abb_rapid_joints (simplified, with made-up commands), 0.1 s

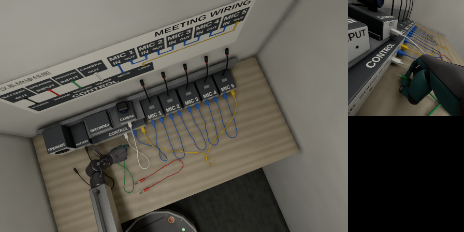R joints 1 71 198 -44 -65 119, 757 -130 17, 32 -4 -95, -11 -99 1, 0, tips 19 37 105, 20 56 103, 7 32 75, -8 29 71, -16 30 62. Torso joints 699. Base. Camera 560 -367 1404, 17 -7 -98, -42 -91 0
MoveAbsJ [0.9,71.2,198.3,-44.1,-64.8,119.1], v10, fine, tool0;
g_MoveTo 0.0;
Set_thumb [18.7,37.1,104.7];
Set_index [19.7,55.8,102.5];
Set_middle [6.6,31.8,74.7];
Set_ring [-7.9,28.8,70.7];
Set_little [-15.8,29.5,61.9];
Set_torso [698.9];
Set_base [0.0,0.0,0.0];

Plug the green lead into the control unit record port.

MoveAbsJ [1.1,71.1,206.6,-44.4,-62.8,117.6], v400, fine, tool0;
g_MoveTo 0.2;
Set_thumb [20.5,56.5,89.5];
Set_index [22.9,39.0,90.2];
Set_middle [6.5,31.7,74.5];
Set_ring [-8.3,28.7,68.4];
Set_little [-15.1,29.9,64.0];
Set_base [0.1,0.0,0.0];
